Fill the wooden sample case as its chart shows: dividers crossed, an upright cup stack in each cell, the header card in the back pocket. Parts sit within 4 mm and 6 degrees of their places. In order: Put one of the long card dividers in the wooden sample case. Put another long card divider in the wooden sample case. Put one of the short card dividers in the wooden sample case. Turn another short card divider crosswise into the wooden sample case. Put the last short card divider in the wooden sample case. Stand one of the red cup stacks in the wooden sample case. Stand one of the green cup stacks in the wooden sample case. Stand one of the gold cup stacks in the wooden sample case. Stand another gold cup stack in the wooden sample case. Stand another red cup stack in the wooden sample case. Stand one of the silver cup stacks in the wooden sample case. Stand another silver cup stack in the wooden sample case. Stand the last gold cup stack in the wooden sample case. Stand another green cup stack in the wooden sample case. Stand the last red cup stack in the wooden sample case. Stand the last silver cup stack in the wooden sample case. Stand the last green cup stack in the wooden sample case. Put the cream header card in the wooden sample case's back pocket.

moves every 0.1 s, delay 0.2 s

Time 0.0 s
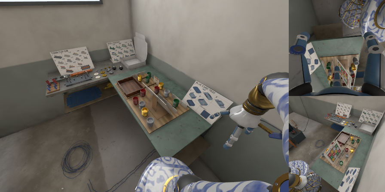C543 R592607311501600500400501508142t500418647i571541647m429541647e541534247

hold
B500502498
B499506492
B499511484
B499517476
B498523468
B498529461
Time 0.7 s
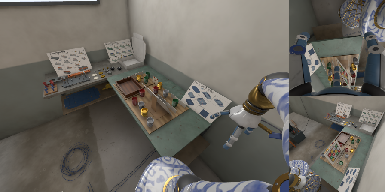C543 R592607311501600500400501508142t500418647i571541647m429541647e541534247

B498534454
B498538447
B498543441
B498546438
B498549433
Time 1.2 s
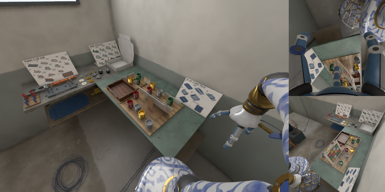C543 R592607311501600500400501508142t500418647i571541647m429541647e541534247

B498550431
B498553428
B498553428
B498553427
B498552428
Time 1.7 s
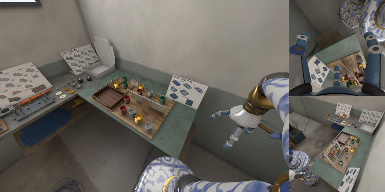C543 R592607311501600500400501508142t500418647i571541647m429541647e541534247

B498551431
B498548434
B498545438
B498542442
B498538448
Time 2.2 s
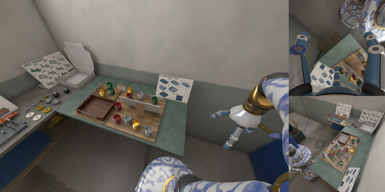C543 R592607311501600500400501508142t500418647i571541647m429541647e543534247

B498534454
B498529461
B498523468
B498517476
B499512484
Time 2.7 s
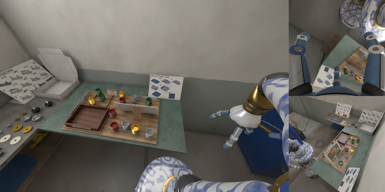C543 R592607311501600500400501508142t500418647i571541647m429541647e542534247

B499506493
B500504498
B501507500
B502513500
B503520500
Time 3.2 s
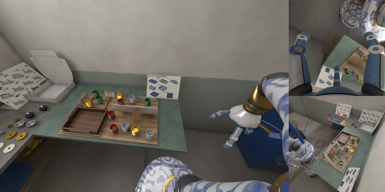C543 R592607311501600500400501508142t500418647i571541647m429541647e541534247

B504526500
B504532500
B505537500
B505542500
B506547500
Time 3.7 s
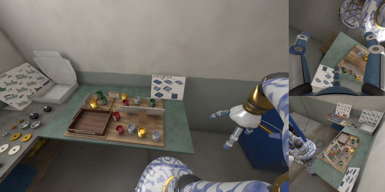C543 R592607311501600500400501508142t500418647i571541647m429541647e541534247

B507552500
B507555500
B507558500
B508559500
B508561500
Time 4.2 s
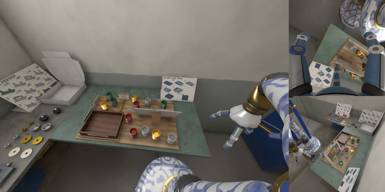C543 R592607311501600500400501508142t500418647i571541647m429541647e544534246

B508562500
B508562499
B508561499
B508559500
B508557500
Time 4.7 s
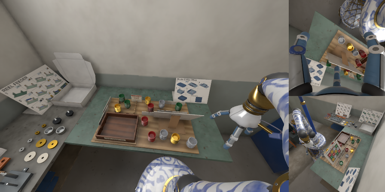C543 R592607311501600500400501508142t500418647i571541647m429541647e544534247

B507554500
B506552500
B506548500
B506543500
B505537500
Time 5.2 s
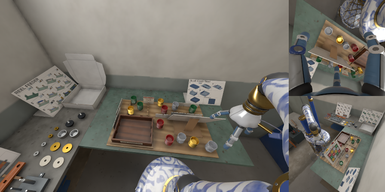C543 R592607311501600500400501508142t500418647i571541647m429541647e544534247

B504532500
B504526499
B503520499
B502513500
B501507500
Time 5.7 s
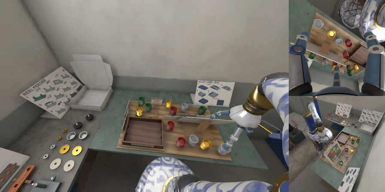C543 R592607311501600500400501508142t500418647i571541647m429541647e542534247

hold
hold
hold
hold
hold
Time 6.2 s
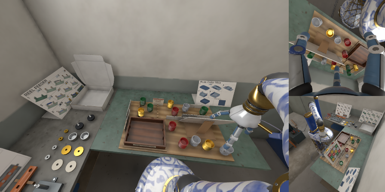C543 R592607311501600500400501508142t500418647i571541647m429541647e541534247

hold
R500500501t500506500i495497500m505497500
R501500502t500512500i490494500m510494500
R501500504500501500500t500511500i490494500m510494500
R502500506500502500500t500509499i491495499m509495499
R503500509500502500500t500506500i491495500m509495500
R503500511500502500500t500505500i490495500m510495500
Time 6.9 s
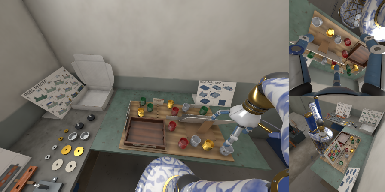C543 R592607312501600500400501509123t500430647i560535647m440535647e541534249

R504500514500503500500t500506500i490494500m510494500
R504499516500504500500t500507500i490494500m510494500
R505500518500504500500t500508500i490494500m510494500
R506500520500505500500t500508500i490494500m510494500
R507500523501505500500t500508500i490494500m510494500
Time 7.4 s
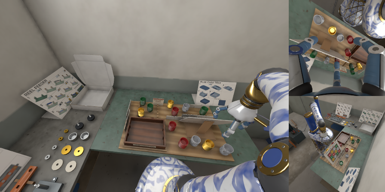C543 R594607318501600500401501513097t500439647i547527647m453527647e542533255

R507500525501505500500t500508500i490494500m510494500
R508500526500506500500t500508500i489494500m511494500
R508500528500507500500t500511500i489494500m511494500
R508500528501507500500t500512500i489494500m511494500
R508501528501506500500t500512500i489494500m511494500
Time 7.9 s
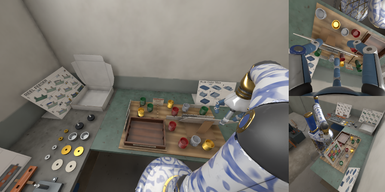C543 R597607330500600500403500522065t500452647i532518647m468518647e545534269

R508503528500506499500t500512500i489493500m511493500
R509506529500506499500t500513500i495497500m505497500
R508509529501507500500t500513500i494497500m506497500
R508511528501507500500t500513500
R508513528501506500500t500504498i492495497m508495497
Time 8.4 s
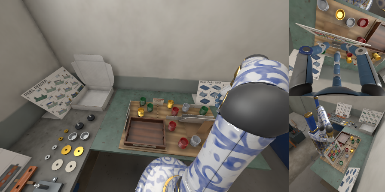C543 R601608345500600499406501534029t500471647i517510647m483510647e548537284

R508515529501506500500t500512494i483490490m517490490
R508518528500506500500t500502500i499499499m501499499
R508521528500506499500t500508498i494496496m506496496
R508523526501506499500t500511495i487494491m513494491
R507525524501506500500t500498502i506504503m494504503
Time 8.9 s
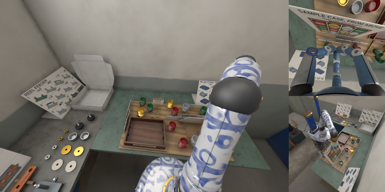C543 R606617361500600499411500545004t500486645i508503644m492503644e553547302

R506527521501505500500
R506530519501504500500
R505531517501504499500
R504531515501504499500
R503529512e502515516
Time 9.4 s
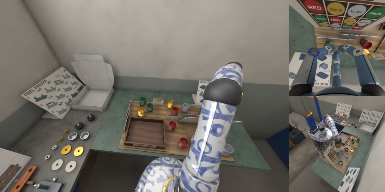C543 R610631373499600500416500554013t500485646i512507646m488507646e558556313

R503527509500502500500
R502524508
R502522506
R501519503501501500500
R500518501
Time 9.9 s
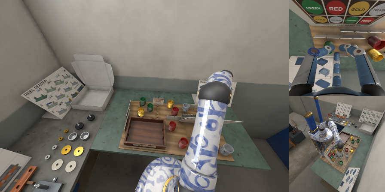C543 R611645378500600499418500557014t500485647i513507646m487507646e559562319

R500515500
R500513500
R500510500
R500507500
R500505500
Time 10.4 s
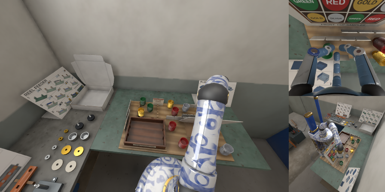C543 R611654379500600500418500558014t500485647i513507646m487507646e560565321

R500503500
hold
hold
hold
hold
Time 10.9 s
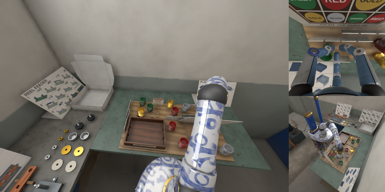C543 R611656379500600500418500558014t500485647i513507646m487507646e560566321

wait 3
R500502499
R499506499500501500500
R498511498500502500500
R498516498500503500500
R499521499
R499524499500502499500
R500523499
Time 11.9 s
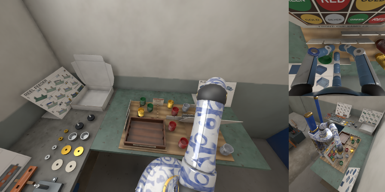C543 R611660378500600500420500560014t500485647i513507646m487507646e560567322

R500519500
R500514500
R500508500t500503500i498499500m502499500
R500504500t500505500i496498500m504498500
Rt500505500
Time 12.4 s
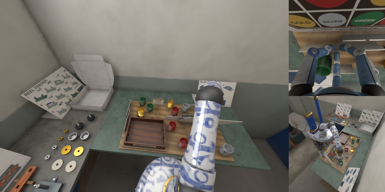C543 R610671378500600500421500561014t500485647i513507646m487507646e561571325

Rt500505500i496498500m504498500
Rt500505500i496498500m501500500
R500500500t500500499i495498500
Rt500499499i495497499m500500499
Rt500507497i493496496m509495496
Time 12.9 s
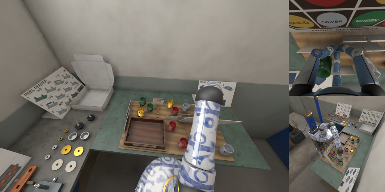C543 R610672378500600500421500561005t500491647i509505647m490506647e561571325

Rt500519490i479488484m523487485
R500499500t500528481i469483470m533481471
R500495500t500529478i466481466m535479466
R500490500m534479467
R498480500i467481467
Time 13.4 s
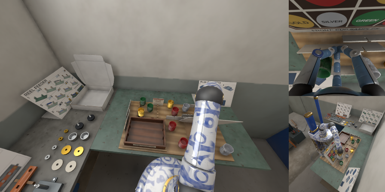C543 R610672378500600500421500561000t500494646i506503646m492506646e561571325

R495470499e491487493
R487459496e485479488
R477450494e480471482
R466440491e474464474
R456436489500500501500e470463467
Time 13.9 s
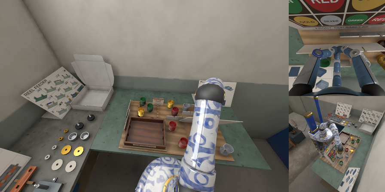C543 R607657377501600500421500561000t500495645i505503646m492505646e555561319

R448439487
R443446485
R441457485
R441467485
R442479486
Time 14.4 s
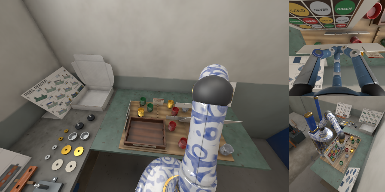C543 R585630372501600502421500561000t500495645i505503646m492505646e543546304

R442488485500499501500
R441495485
R441498485
R441501486
R441505486500500500500
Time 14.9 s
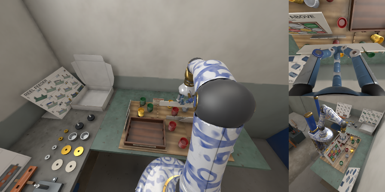C543 R554619364500600502420499560000t500495645i505503646m492505646e535537286

R442513485
R443522486
R446534487
R452544488
R462550490
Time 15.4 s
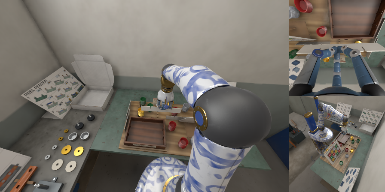C543 R524624357501600503420499560000t500495645i505503646m492505646e532536278

R472552493501500501500e478508517
R483546496
R492537498
R499525500
R501515500
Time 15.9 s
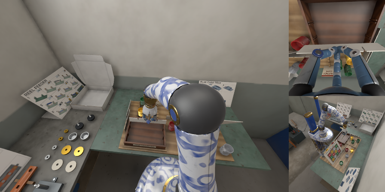C543 R506649352501600503420499561000t500495645i505503646m492505646e522539286

R500507500
hold
hold
R501499500
hold
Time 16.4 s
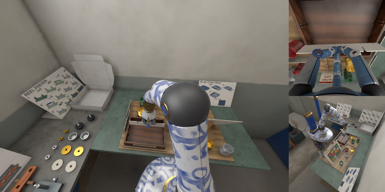C543 R505657352500600503420498560000t500495645i505503646m492505646e519541290

hold
hold
R499501502500501498500
R498502504499501497500
R498503504
R499503502499500499500
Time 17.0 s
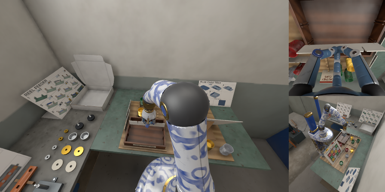C543 R505657352502600503421500561000t500495645i505503646m492505646e519541290

R500504500500500499500
R499504500
R499503500
R499502500
R498502500
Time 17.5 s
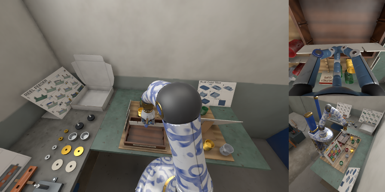C543 R504659353504600502421502561000t500495645i505503646m492505646e517543292

R498502500500500501500
R500502500500500502500
R501502500500500503500
R501502499
R502502497
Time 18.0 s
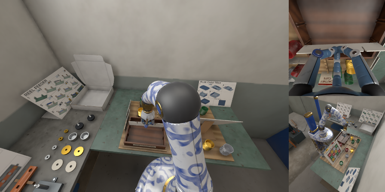C543 R504660353502600502421500561000t500495645i505503646m492505646e517543293

hold
R501501499
R500501501
R500502501
R500502501
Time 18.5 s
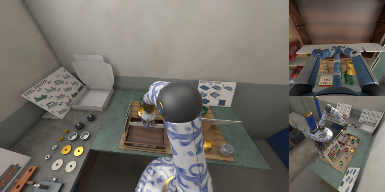C543 R504661352501600502421499561000t500495645i505503646m492505646e518543293

R499502501
hold
hold
hold
hold
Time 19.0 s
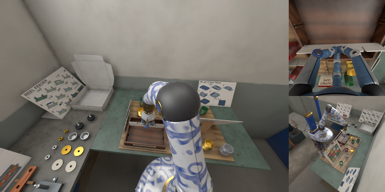C543 R504662353501600502421499561000t500495645i505503646m492505646e517544294

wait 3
R500501500
R500503500
R500506499
R500509499
R500512500
R500514500
R500513500
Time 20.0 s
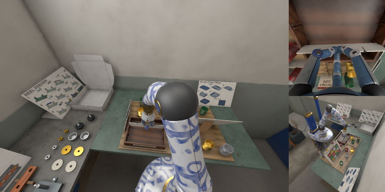C543 R504664353501600502421499561000t500495645i505503646m492505646e516544295

R500511500501501501500
R500507499
R500503499500500500500t500522486i474485477m527483478
R500502500t500508496i490494494m510494494
Rt500499500i501500500m499500500
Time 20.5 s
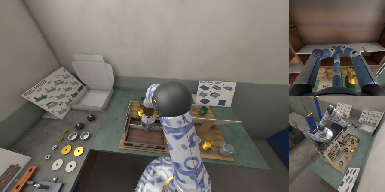C543 R504671353500600503421498562000t500495645i505503646m492505646e515547298

Ri501501500
Rt500499499i501501499m499500499
Rt500498499i501501499m499501499
Rt500497500i502502500m498502500
Rt500497500m498502500
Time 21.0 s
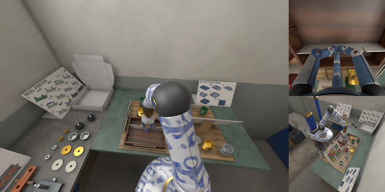C543 R504671353500600502421499562004t500492645i508504646m489507646e515547299

Ri502501500
Rt500497500i503501500m500499500
Rt500497501
Ri502501501
R500499500
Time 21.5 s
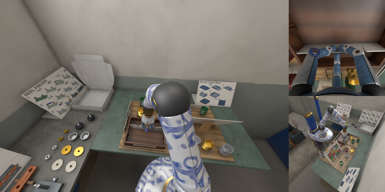C543 R504671353500600502421499562011t500487646i511506646m487508646e515547299

R501494500t500499500
R504486501t500499500
R510476504501500500500
R519471508502500500500t500496500i504502500m496502500
R530474513503499500500t500495500i504503500
R541481517503499500500
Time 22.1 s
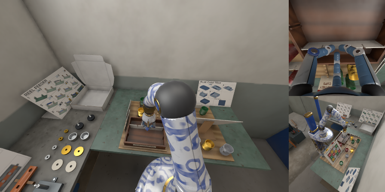C543 R506666353500600503421499561013t500486646i512507647m488507646e517545296

R550490521504499499500
R557497524505499499500
R558500524506498499500
R555500523506499499500
R545499519505499498500
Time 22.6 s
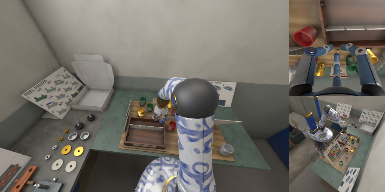C543 R528657363500600509420495560022t500481646i516510647m484509646e527542295

R535500515
R523500509502499499500e505504506
R514500505
hold
R501500501
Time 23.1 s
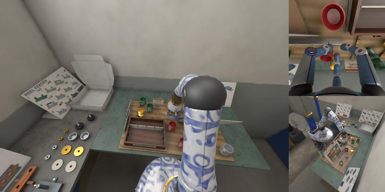C543 R550657372501599516419492558022t500481646i516510647m484509646e534544300

hold
R500499500501500500500
hold
hold
R500500500
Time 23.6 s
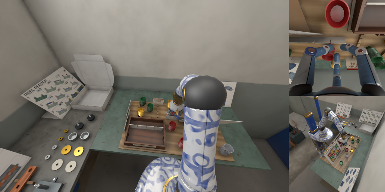C543 R551657373502598517419491557022t500481646i516510647m484509646e535544300

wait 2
R500503501500501500500
R500506502
R499511503500502500500
R499516504500502500500
R500522505500502500500
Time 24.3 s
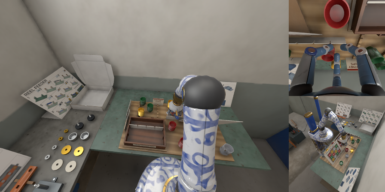C543 R551659373502598517419491558022t500481646i516510647m484509646e535545301

R501526505
R501525504
R500520504
R500514503
R500509501t500502500i497498500m502499500
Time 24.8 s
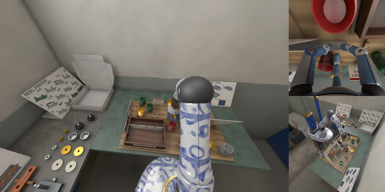C543 R551671376502599517421491560022t500481646i516510647m484509646e535551311

R500504501t500504500i496497500m504498500
R500501501i495497500
R500500501t500504500i495497499m504498500
Rt500504500i495497499m504498500
Rt500504500i496497500m504498500
